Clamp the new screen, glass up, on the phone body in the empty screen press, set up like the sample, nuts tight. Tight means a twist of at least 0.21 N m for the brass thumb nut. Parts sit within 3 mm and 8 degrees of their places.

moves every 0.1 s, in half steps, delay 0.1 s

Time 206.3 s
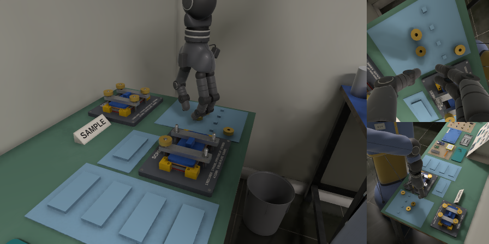C530 R512575398500600499576500435032t500472676i515526678m485526678e602435430

R519516543501446502500e522504507
R514512534501472502500e520506508
R510506520500488500500e510508507
R502502506502496499500
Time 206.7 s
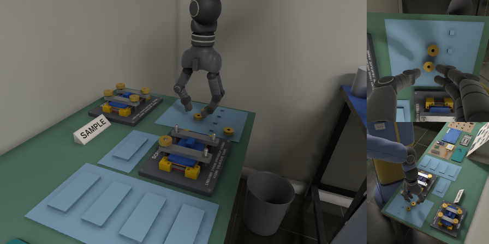C530 R516579407500600499593500464032t500472676i515526678m485526678e606435431

R499498498
hold
hold
R499504498
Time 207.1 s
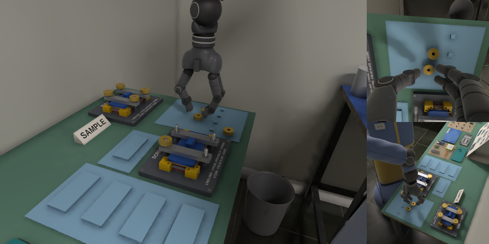C530 R516579407500600500594500465032t500472676i515526678m485526678e605435431

R499512498
R499516498
R498516497
R499514496
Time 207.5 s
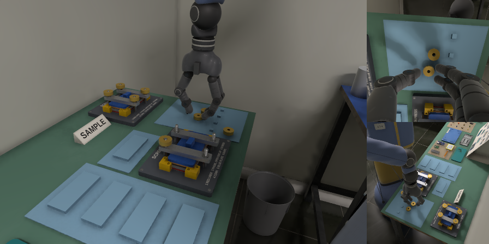C530 R516582407500600500594500465032t500472676i515526678m485526678e604437432

R500512497
R500506497
hold
hold
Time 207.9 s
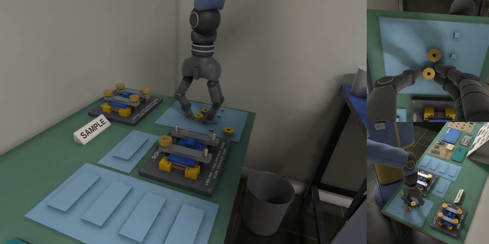C530 R516584407500600500593500465032t500472676i515526678m485526678e604439432

Rt500505500i500496500m500495500
hold
Ri500496500m500495500
Rt500505500i500496500m500495500
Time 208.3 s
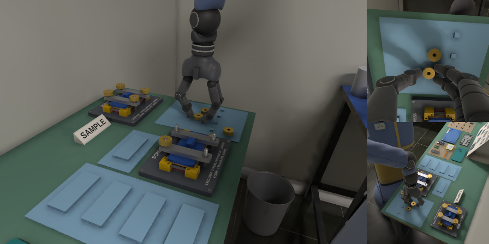C530 R516584407500600500594500465024t500476676i515523678m485522678e604439432

Rt500505500i500496500m500495500
Rt500505500i500496500m500495500
Rt500502500i500499500m500499500
Rt500506497i500497498m500496498
